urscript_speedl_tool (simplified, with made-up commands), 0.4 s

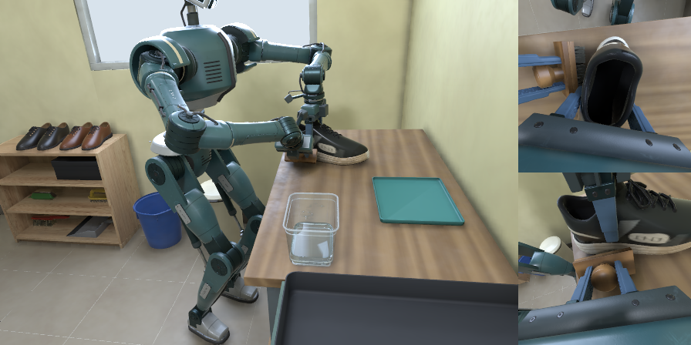R 101 470 1156, 22 64 74, 95 3 -31, 37. L 158 443 1230, 1 100 2, 49 -2 87, 70. Base. Camera 517, -3 42 91, 100 7 0

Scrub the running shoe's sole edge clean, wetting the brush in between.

right: speedl(in_tool([-0.014, 0.191, -0.030, 0.00, -0.19, 0.00]), a=5)
right: rq_move(255)
left: speedl(in_tool([-0.009, -0.010, -0.002, 0.00, 0.01, -0.15]), a=5)
left: rq_move(114)
set_base([0.000, 0.000, 0.000])
